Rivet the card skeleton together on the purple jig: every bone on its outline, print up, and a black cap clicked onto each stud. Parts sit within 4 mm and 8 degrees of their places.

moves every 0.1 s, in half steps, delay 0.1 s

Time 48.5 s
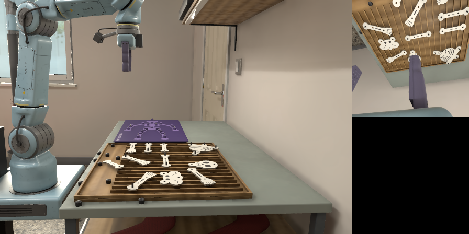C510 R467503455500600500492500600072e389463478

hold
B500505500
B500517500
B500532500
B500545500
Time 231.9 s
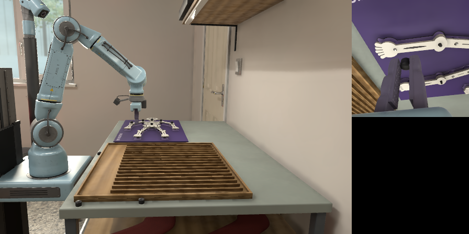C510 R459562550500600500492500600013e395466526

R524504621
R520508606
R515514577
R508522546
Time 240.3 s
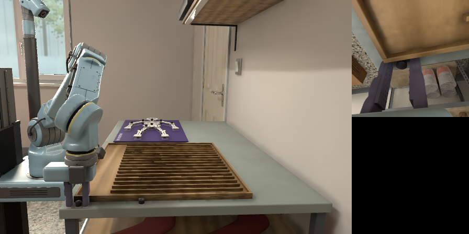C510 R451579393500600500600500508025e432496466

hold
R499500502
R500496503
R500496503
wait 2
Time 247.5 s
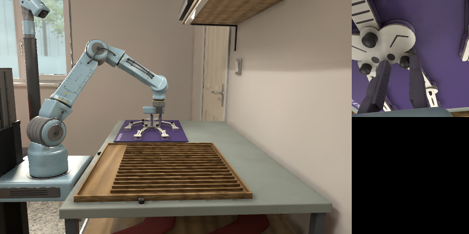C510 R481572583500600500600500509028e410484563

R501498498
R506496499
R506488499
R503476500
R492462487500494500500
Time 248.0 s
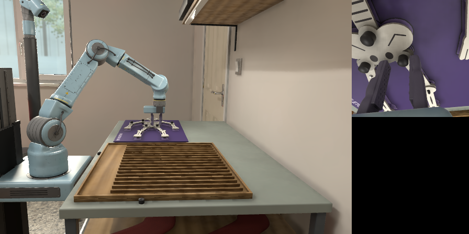C510 R482571583500600500600500509028e411484563

R478458463500484500500
R461464430500472500500
R446478403500460500500
R438490390500450500500
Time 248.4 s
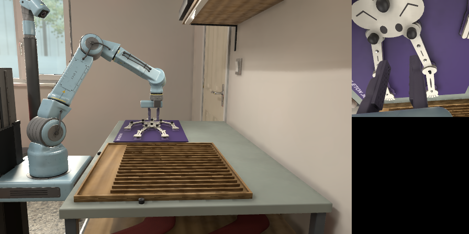C510 R477563575500600500598500520028e406477554

R434498385500446500500
R434500382500444500500
R433502384499440502500
R434500385497440500500
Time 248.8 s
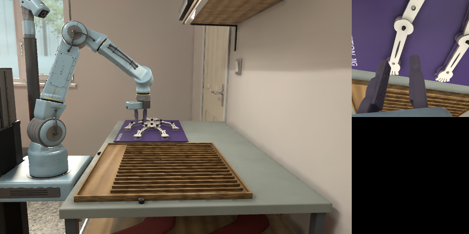C510 R464562550500600501583499556028e395467534

R436500386498440499500
R434500382500440500500
R436502383499440502500
R434502385499442502500
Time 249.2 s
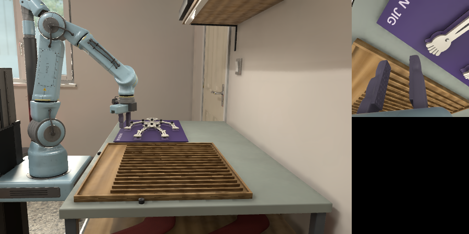C510 R450561525501600501550499587028e383463516

R433500384499444502500e432502431
R438502387498450499500e434506435
R441508392498454499500e441508445
R451514412499464502500e461508463
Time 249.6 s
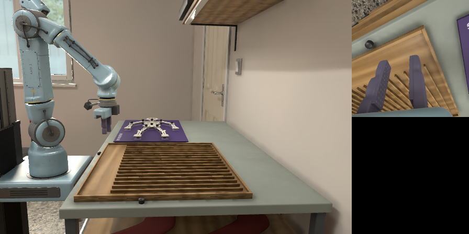C510 R436562501500600501511499599028e369463501

R468522443499476502500e488504486
R483522469497488500500e504500501
R495512486
hold
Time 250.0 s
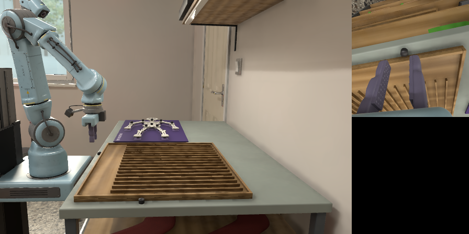C510 R428565487500600500492500600028e364464496

R500500500500500500500
hold
R500500500
R507508500500500500497
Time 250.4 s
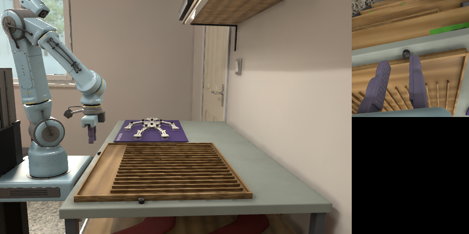C510 R428566487500600500491500600028e364464497

R519524502500500500497
R524536501
R522538501
R513534500
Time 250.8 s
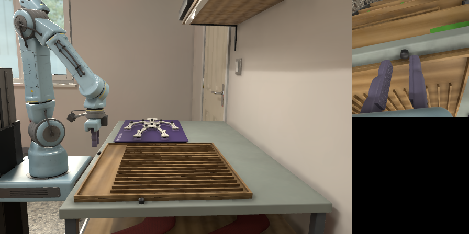C510 R431570487500600500491500600025e374463503

R508528499
R504520498
R500514500
R500508500
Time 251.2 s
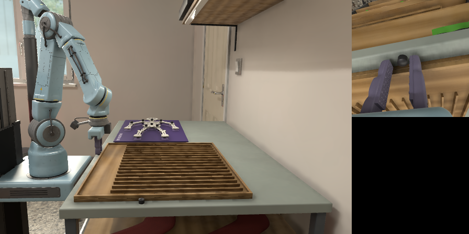C510 R433577487500600500491500600025e388464515

R500504500
hold
hold
R500500500500502500475
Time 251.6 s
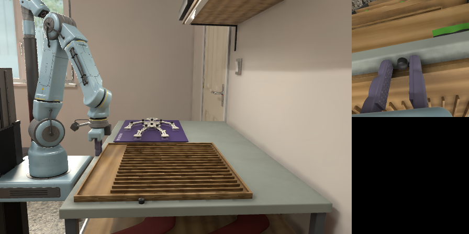C510 R433578487500600500491500600025e390464517

hold
hold
hold
hold
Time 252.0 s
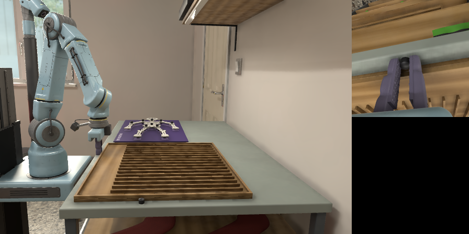C510 R433578487500600500492500600013e390464517

hold
R500498500
R500486500
R500470503
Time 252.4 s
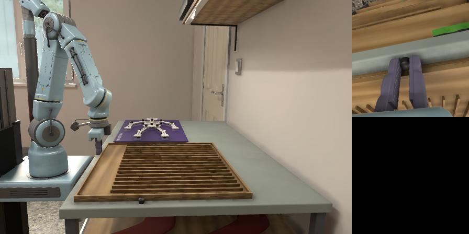C510 R433577487500600500492500600013e390464516

R508454513502498501500
R521444526
R540446553500500500500
R558454579
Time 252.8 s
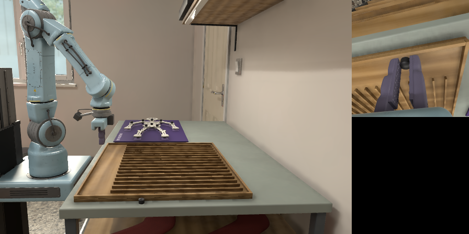C510 R437567491500600500491500600013e377463505

R569470595
R570482599
R572492603
R572498600
